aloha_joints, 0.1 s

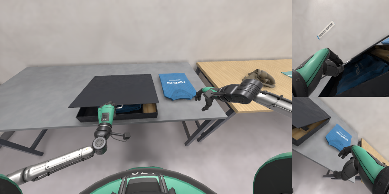R joints -24 78 14 132 48 -59 45, 403 -313 205, 1 0 -100, 100 1 1, 54, tips 15 12 124, 24 81 125, 6 81 125, -10 40 66, -22 39 59. L joints 14 55 -65 124 -60 -66 103, 435 158 161, 78 2 -63, -63 -2 -78, 0, tips 14 -41 124, 19 -56 127, 4 -49 123, -12 -45 121, -28 -53 110. Torso joints 355. Base. Camera 93 -4 612, 68 -3 -74, -5 -100 0
[0.242, 0.967, -1.127, 2.162, -1.051, -1.160, 1.800, 0.00, 0.014, -0.041, 0.124, 0.019, -0.056, 0.127, 0.004, -0.049, 0.123, -0.012, -0.045, 0.121, -0.028, -0.053, 0.110, -0.412, 1.362, 0.237, 2.297, 0.845, -1.035, 0.783, 0.56, 0.015, 0.012, 0.124, 0.024, 0.081, 0.125, 0.006, 0.081, 0.125, -0.010, 0.040, 0.066, -0.022, 0.039, 0.059, 0.355, 0.000, 0.000, 0.000]

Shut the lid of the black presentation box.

[0.235, 0.943, -1.148, 2.108, -1.072, -1.158, 1.825, 0.00, 0.018, -0.065, 0.113, 0.020, -0.038, 0.120, 0.005, -0.047, 0.122, -0.012, -0.045, 0.121, -0.028, -0.051, 0.109, -0.411, 1.362, 0.238, 2.294, 0.848, -1.034, 0.781, 0.56, 0.015, 0.012, 0.124, 0.024, 0.080, 0.125, 0.006, 0.081, 0.125, -0.010, 0.040, 0.066, -0.021, 0.039, 0.059, 0.355, 0.000, 0.000, 0.000]
